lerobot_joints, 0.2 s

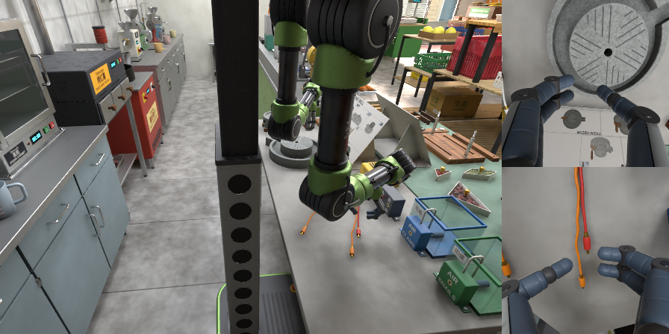R joints -31 -5 95 34 -112 61, 315 -13 83, 1 0 -100, 92 -40 1, 29, tips 0 -24 130, 12 23 131, -12 22 131. L joints 54 -9 117 -23 -75 -145, 263 547 191, 0 0 -100, 0 100 0, 29, tips 0 24 145, 12 -22 147, -12 -22 147. Torso joints 741. Base. Camera -148 -756 764, 8 85 -52, 99 -10 -1
{"right_j1.pos": -30.9, "right_j2.pos": -5.1, "right_j3.pos": 94.9, "right_j4.pos": 34.1, "right_j5.pos": -111.5, "right_j6.pos": 60.9, "right_grip.pos": 23, "right_thumb_x.pos": 0.0, "right_thumb_y.pos": -23.8, "right_thumb_z.pos": 129.6, "right_index_x.pos": 11.5, "right_index_y.pos": 22.8, "right_index_z.pos": 130.8, "right_middle_x.pos": -11.5, "right_middle_y.pos": 22.2, "right_middle_z.pos": 130.9, "left_j1.pos": 54.3, "left_j2.pos": -9.5, "left_j3.pos": 117.4, "left_j4.pos": -22.8, "left_j5.pos": -75.0, "left_j6.pos": -144.9, "left_grip.pos": 23, "left_thumb_x.pos": 0.0, "left_thumb_y.pos": 23.8, "left_thumb_z.pos": 145.4, "left_index_x.pos": 11.5, "left_index_y.pos": -22.4, "left_index_z.pos": 146.8, "left_middle_x.pos": -11.5, "left_middle_y.pos": -22.4, "left_middle_z.pos": 146.8, "t1.pos": 740.5, "forward.pos": 0.0, "left.pos": 0.0, "turn_left.pos": 0.0}

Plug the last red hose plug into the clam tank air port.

{"right_j1.pos": -30.7, "right_j2.pos": -5.2, "right_j3.pos": 94.5, "right_j4.pos": 33.9, "right_j5.pos": -111.2, "right_j6.pos": 60.3, "right_grip.pos": 23, "right_thumb_x.pos": 0.0, "right_thumb_y.pos": -23.7, "right_thumb_z.pos": 129.5, "right_index_x.pos": 11.5, "right_index_y.pos": 23.3, "right_index_z.pos": 130.3, "right_middle_x.pos": -11.5, "right_middle_y.pos": 22.1, "right_middle_z.pos": 131.0, "left_j1.pos": 54.3, "left_j2.pos": -9.5, "left_j3.pos": 117.3, "left_j4.pos": -22.8, "left_j5.pos": -75.0, "left_j6.pos": -144.9, "left_grip.pos": 23, "left_thumb_x.pos": 0.0, "left_thumb_y.pos": 24.0, "left_thumb_z.pos": 145.4, "left_index_x.pos": 11.5, "left_index_y.pos": -22.1, "left_index_z.pos": 146.9, "left_middle_x.pos": -11.5, "left_middle_y.pos": -22.1, "left_middle_z.pos": 146.9, "t1.pos": 740.5, "forward.pos": 0.0, "left.pos": -0.2, "turn_left.pos": 0.0}
